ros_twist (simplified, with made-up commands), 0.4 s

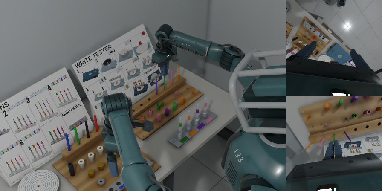R 489 -569 983, 0 0 -100, 50 86 0, 5. L 452 110 1203, 0 0 -100, 0 100 0, 110. Base. Camera 144 819 2134, 23 -71 -67, -96 -27 -4

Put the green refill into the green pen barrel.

right_twist: {linear: {x: 0.000, y: 0.000, z: 0.024}, angular: {x: 0.00, y: 0.00, z: 0.00}}
right_gripper: {position: 0.000}
left_twist: {linear: {x: 0.000, y: 0.000, z: 0.000}, angular: {x: 0.00, y: 0.00, z: 0.00}}
left_gripper: {position: 0.110}
cmd_vel: {linear: {x: 0.000, y: 0.000}, angular: {z: 0.000}}
